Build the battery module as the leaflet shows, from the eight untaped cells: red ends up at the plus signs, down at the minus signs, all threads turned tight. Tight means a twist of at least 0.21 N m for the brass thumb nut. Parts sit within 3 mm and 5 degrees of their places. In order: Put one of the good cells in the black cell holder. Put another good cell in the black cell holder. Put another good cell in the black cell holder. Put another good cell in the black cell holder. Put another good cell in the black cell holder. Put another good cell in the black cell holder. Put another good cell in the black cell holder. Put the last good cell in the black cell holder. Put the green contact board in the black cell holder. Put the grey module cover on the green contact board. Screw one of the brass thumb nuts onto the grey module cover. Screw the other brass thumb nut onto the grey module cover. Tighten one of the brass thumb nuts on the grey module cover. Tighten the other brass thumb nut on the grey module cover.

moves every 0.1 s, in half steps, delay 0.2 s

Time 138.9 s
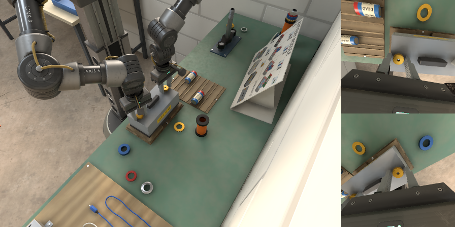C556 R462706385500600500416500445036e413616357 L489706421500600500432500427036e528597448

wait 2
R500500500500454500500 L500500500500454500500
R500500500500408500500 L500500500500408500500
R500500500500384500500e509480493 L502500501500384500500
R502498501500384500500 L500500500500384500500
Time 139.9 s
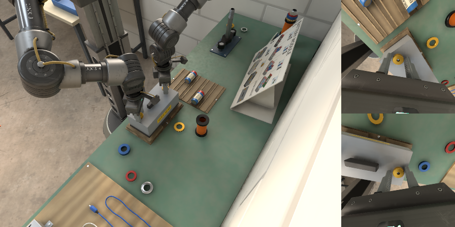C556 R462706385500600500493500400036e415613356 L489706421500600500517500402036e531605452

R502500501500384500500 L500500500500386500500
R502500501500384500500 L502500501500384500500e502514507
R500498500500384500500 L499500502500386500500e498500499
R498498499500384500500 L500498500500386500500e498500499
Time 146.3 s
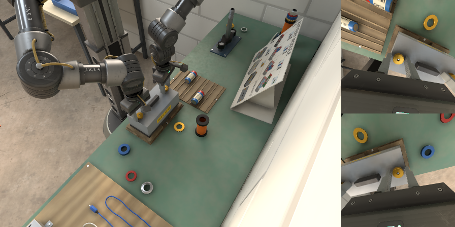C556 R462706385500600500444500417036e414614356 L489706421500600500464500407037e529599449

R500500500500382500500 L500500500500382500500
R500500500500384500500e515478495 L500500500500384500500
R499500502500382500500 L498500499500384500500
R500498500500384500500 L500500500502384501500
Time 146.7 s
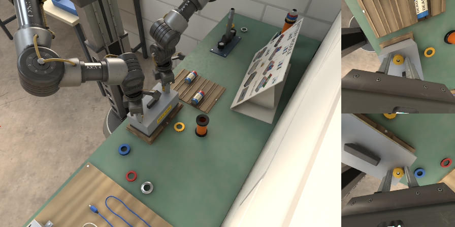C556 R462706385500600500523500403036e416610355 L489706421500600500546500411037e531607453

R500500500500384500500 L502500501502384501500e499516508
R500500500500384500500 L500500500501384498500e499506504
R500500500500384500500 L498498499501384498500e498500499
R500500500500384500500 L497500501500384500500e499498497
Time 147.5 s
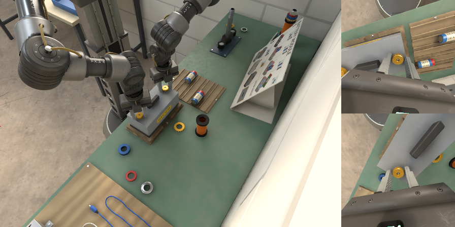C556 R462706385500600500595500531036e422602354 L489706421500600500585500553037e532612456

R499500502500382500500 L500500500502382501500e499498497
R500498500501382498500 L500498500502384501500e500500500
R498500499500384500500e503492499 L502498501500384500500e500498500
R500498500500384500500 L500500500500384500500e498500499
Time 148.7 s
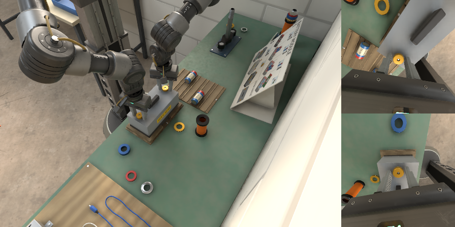C556 R462706385500600500405500532036e427596354 L489706421500600500400500509037e532613456

R500498500500478500500 L499500502500478500500
R502498501500542500500 L502500501500542500500e501484492
R500500500500590500500 L502500501500588500500
R500500500500614500500 L502500501500614500500
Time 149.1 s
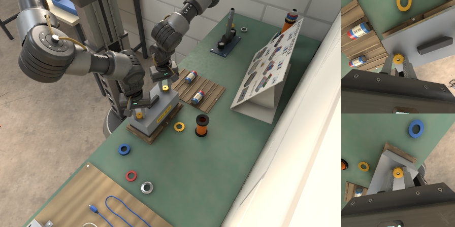C556 R462706385500600500400500495025e427596354 L488706421500600500404500472027e532615457

R500500500500616500500 L502500501498620499500e499464485
R500500500500616500500 L502500501498618499500
R500498500500616500500 L502500501500616500500
R500498500500616500500 L501500503500616500500
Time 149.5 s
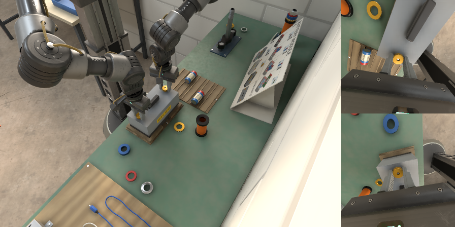C556 R462706385500600500433500574025e423601354 L489706420500600500418500557027e531607453

R500498500500616500500e489516502 L501500503498618499500e493480489
R500498500500616500500 L501500503498616499500e498492495
R500498500500618500500 L501500503498616499500e499498497
R500498500500618500500 L501500503498618499500e500500500
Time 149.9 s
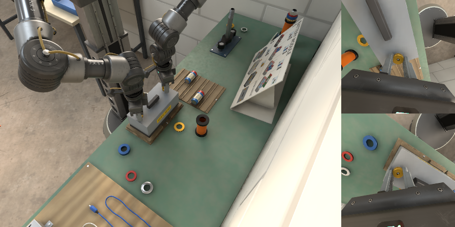C556 R462706385500600500498500600025e420604354 L489706420499600500476500597027e530603451

R500498500500618500500 L501500503498618499500e501504503
R500498500500616500500 L501500503498616499500e500502500
R500498500500618500500 L501500503498618499500e502500501
R500498500500618500500 L501500503500618500500e500500500
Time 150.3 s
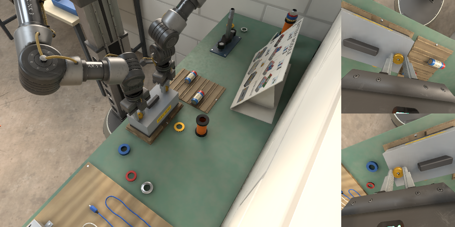C556 R462706385500600500573500568025e418608355 L489706420500600500555500583027e530602450

R500498500500616500500 L501500503500616500500e501502503
R500498500500618500500 L501500503500616500500e503502503
R500498500500616500500e498500499 L501500503500616500500e504500501
R500498500500616500500 L501500503499618502500e504500501
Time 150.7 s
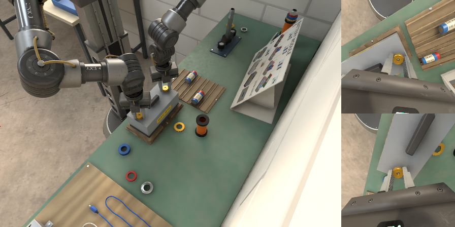C556 R462706385500600500598500482025e415613356 L489706420500600500600500505027e530603450

R500498500500616500500 L501500503499618502500e504500501
R500498500500618500500e500496500 L501500503500616500500e504500501
R500498500500618500500 L501500503500616500500e500500500
R500498500500616500500e500498500 L501500503500616500500e502500501
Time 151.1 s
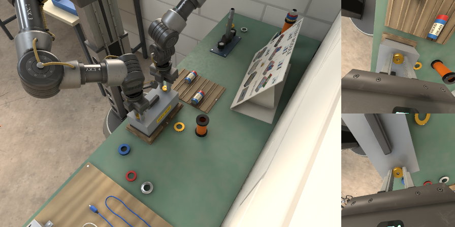C556 R462706385500600500561500421025e414614356 L489706420500600500578500437027e530602450

R500498500500618500500e503494499 L501498503500618500500e502502501
R500498500500616500500 L501498503500616500500e499494497
R500498500500618500500 L501498503500618500500
R500498500500616500500 L501498503498616499500
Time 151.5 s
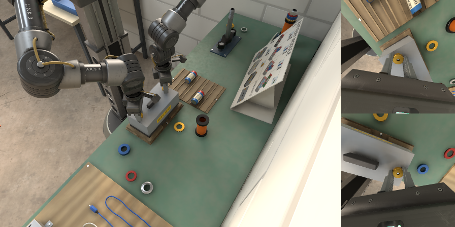C556 R462706385500600500483500401025e415613356 L489706420500600500506500400027e530603450

R500498500500610500511e494512504 L501498503498610499510
R500498500500572500500 L501498503500572500509
R500498500500530500500 L501498503500530500500
L500500500
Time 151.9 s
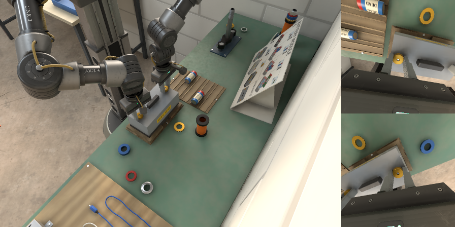C556 R462706385500600500419500441025e413616357 L489706421500600500434500424031e528597448

hold
hold
hold
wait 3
R500498500500454500500 L500500500500454500500
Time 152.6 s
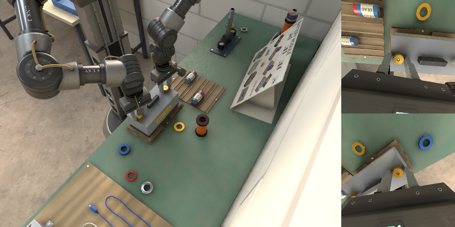C556 R462706385500600500416500446036e413616357 L489706421500600500430500428036e527596447

R500500500500408500500 L500500500500408500500
R502500501500386500500 L502500501500386500500
R501500503500386500500e513480494 L502500501500386500500
R499498502500384500500 L500500500500384500500
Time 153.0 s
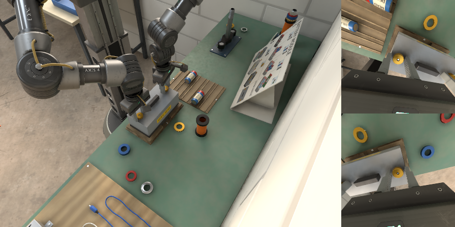C556 R462706385500600500444500417036e413615357 L489706420500600500464500407036e528599449

R500498500500384500500 L499500502500384500500
R500500500500384500500 L500500500500384500500
R498500499500386500500e513476494 L500500500500386500500
R500500500500386500500 L500500500500386500500
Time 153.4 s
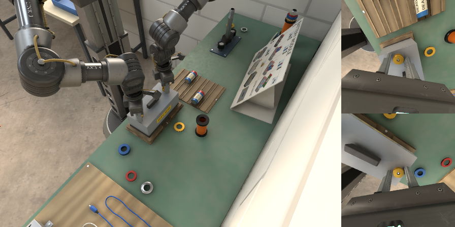C556 R462706385500600500522500403036e416611356 L489706421500600500544500410036e531606452

R500498500500384500500 L500500500500384500500e500522511
R500500500500384500500 L500500500500384500500e500512506
R500500500500384500500 L500498500500386500500e498502499
R500500500500384500500 L500500500502386501500e500500500
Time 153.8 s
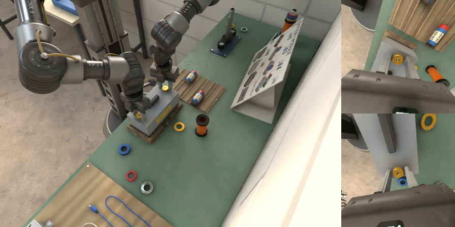C556 R462706385500600500586500449036e419607355 L489706421500600500596500471036e532612456

R499498502500386500500 L498500499502386501500e499498497
R500498500500386500500 L500500500500386500500e499498497
R500500500500384500500 L500498500500384500500e500500500
R500500500501384498500 L499498502500384500500e500498500
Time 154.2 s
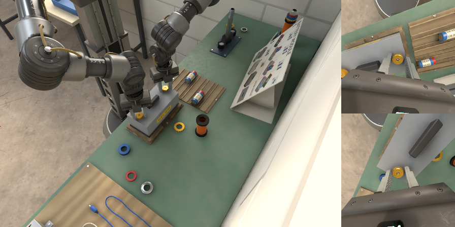C556 R462706385500600500596500528036e422603354 L489706421499600500587500549036e532613456

R499500502500384500500 L499500502500384500500e498500499
R500498500500384500500 L500500500501384498500e497498497
R502498501500386500500 L500500500502386501500e499498497
R500500500500386500500e501496498 L500500500502386501500e500502500
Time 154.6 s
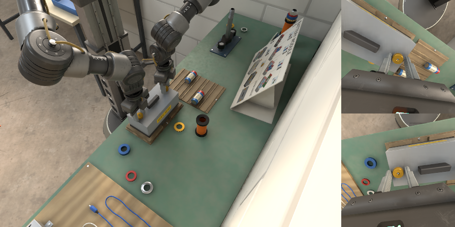C556 R462706385500600500545500589036e425598354 L489706421500600499523501597036e532612456

R500500500500384500500 L500500500500384500500e500498500
R498500499502386501500e492508499 L500500500500386500500e500500500
R500498500500390500464 L500498500500392500464e501496498
R497502501500430500500 L501500503502430501500
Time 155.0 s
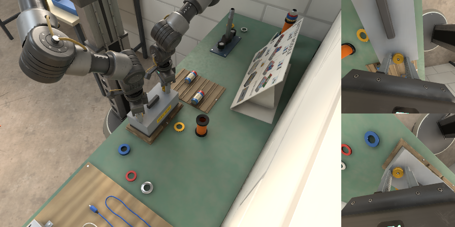C556 R462706385500600500466500594036e427596354 L489706421500600500445500584036e532613456

R502500501500480500500 L500500500500478500500
R502500501500538500500 L500500500500536500500
R502500501500580500500 L500500500500582500500e497474486
R500500500500602500500 L500500500500604500500
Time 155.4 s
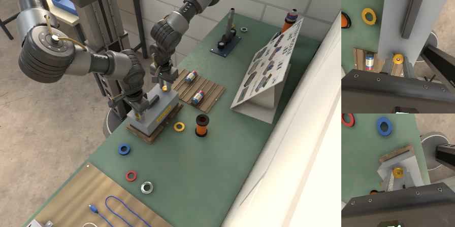C556 R462706385500600500434500575026e427596354 L489706421500600500418500558027e532612455

R500500500500608500500 L500500500500606500500
R500500500500608500500 L499500502500606500500
R500500500500608500500 L499500502500608500500e491468484
R500500500500606500500 L499500502500606500500e496480492
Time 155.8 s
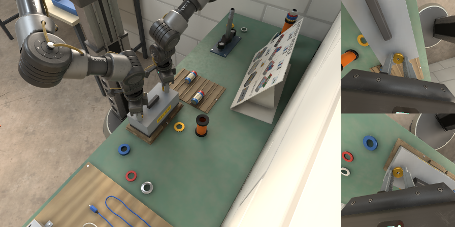C556 R462706385500600500498500600025e424600354 L489706420500600500476500597027e531607453

R500500500500608500500 L499500502500606500500
R500500500500606500500 L499500502498606499500e502498501
R500500500500606500500 L499500502497606501500e505506504
R500500500500608500500 L499500502499608502500e502500501
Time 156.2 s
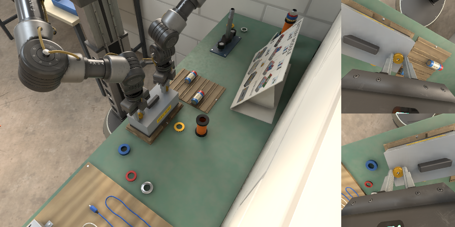C556 R462706385500600500568500573025e420604354 L489706420500600500549500587027e530602450

R500500500500606500500 L499500502500606500500e500500500
R500500500500606500500 L501500503500606500500e502500501
R500500500500608500500 L501500503500608500500e503502503
R500500500500608500500 L501500503500608500500e503502503
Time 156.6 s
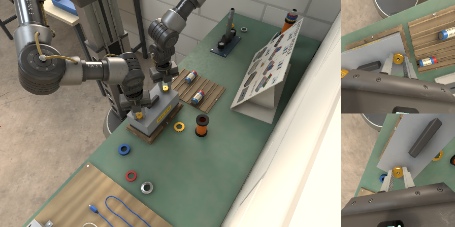C556 R462706385500600500600500507025e417608355 L489706420500600500596500529027e530602450

R500500500500606500500 L501500503500606500500e502498501
R500500500500608500500 L501500503500606500500e502500501
R500500500500600500500 L501500503500600500500
R502500501500568500500 L501500503500568500500
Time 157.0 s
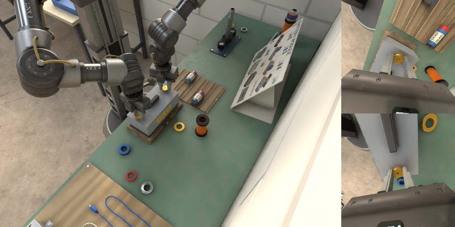C556 R462706385500600500578500437025e415612356 L488706420500600500590500456027e530602450

R502500501500530500500
hold
hold
R502500501500538500500e505492498 L499500502500534500500e507514509
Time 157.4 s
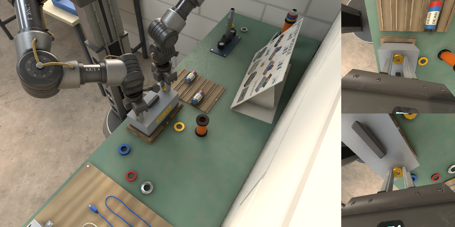C556 R462706385500600500549500413026e414614356 L489706421500600500567500425027e529601450

R502500501500566500500e510484495 L499500502500562500500
R500498500500554500500 L499500502500552500500
R500498500
hold
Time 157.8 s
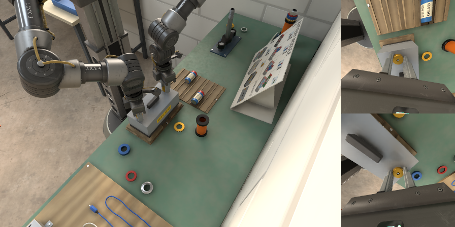C556 R462706385500600500524500403028e415612356 L489706421500600500545500411026e530602450

hold
R500498500500548500500 L497500501499546502500e506508507
R500498500500588500500 L497500501500586500500e505514508
R500500500500572500500 L499500502500572500500
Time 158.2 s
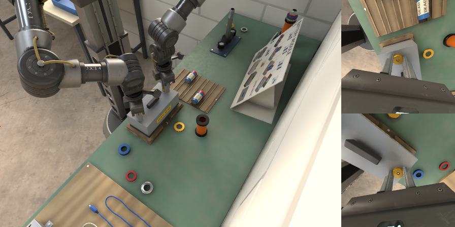C556 R462706385500600500518500402027e415612356 L489706421500600500539499408025e529601450

hold
L499500502502510501500
hold
hold
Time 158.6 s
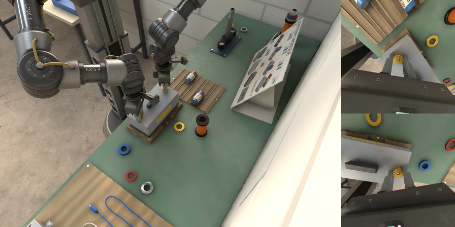C556 R462706385500600500478500402025e414614356 L489706420500600499503499400026e530603451

hold
R497500501500546500500e508488496 L499500502500550500500
R497500501500586500500 L499500502500588500500
R500500500500574500500 L499498502500574500500
hold
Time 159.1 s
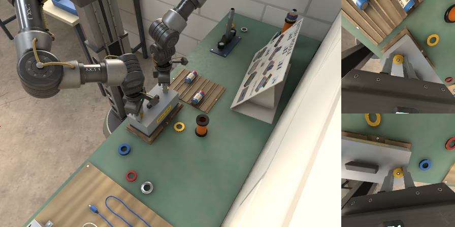C556 R462706385500600500469500405026e414613356 L489706420500600500491500400027e530602450

L501498503500508500500
hold
hold
R500500500500502500519 L501498503500500500519
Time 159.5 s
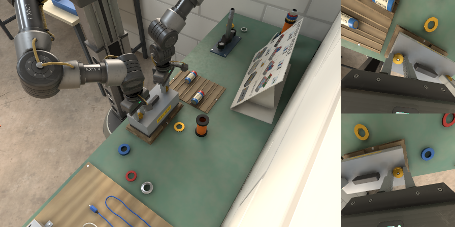C556 R462706385500600500441500419027e414613356 L489706420500600500460500408027e529599449

hold
hold
hold
hold
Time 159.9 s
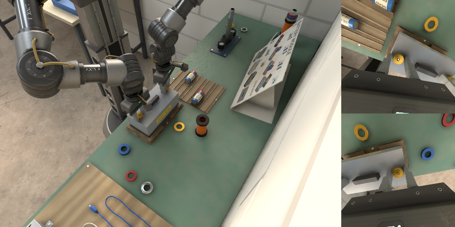C556 R462706385500600500441500420040e414613356 L489706421500600500459500409042e529599449

hold
R499484502 L500500500500474500500
R499458502e511460487 L500500500500430500500
R490434492500498500500e507432477 L500484500500422500500
R472420477500496500500e485410467 L502456501500454500500
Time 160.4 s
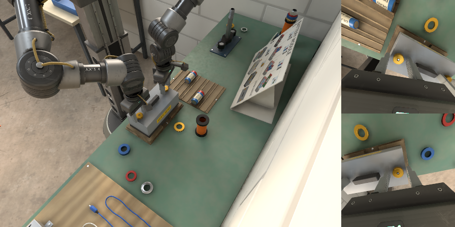C556 R462705385500600500440500420046e414613356 L489706421500600500465500406046e529600449

R450422462500492500500e452420467 L504434512500494500500
R432432447500490500500e426428470 L510426529501516498500
R422442441501490503500e415428475 L517432547501530498500
R424444440501490503500e411430482 L523446560500536500500
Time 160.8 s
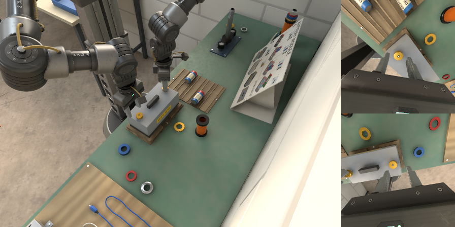C556 R457690381501600500443500418046e411597350 L489698421499600499499499400046e533597451

R436450448500490500500 L529456566502540501500e549466529
R453462461500492500500 L530460569502540501500
R468476477499494502500 L529460566502540501500
R485490488 L527460565500540500500
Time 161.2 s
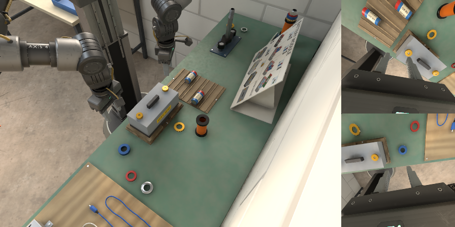C556 R442679369500600500449500414046e392584346 L493686432500600499476499403046e542588455

L523464558501536498500
L519472546501528498500
L513482528502518501500
L506492513502508501500
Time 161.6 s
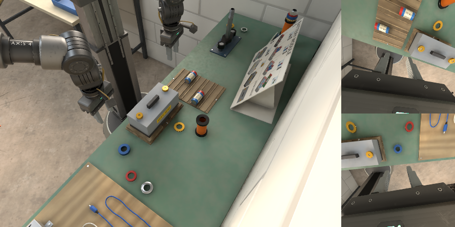C556 R438676366500600500451500413046e387582346 L499678446500600499450499413046e550581460

hold
hold
hold
hold
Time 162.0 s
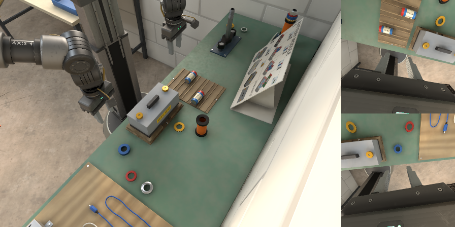C556 R438676366500600500451499413046e387582346 L500675449500600500443500418046e552578462

hold
hold
hold
hold
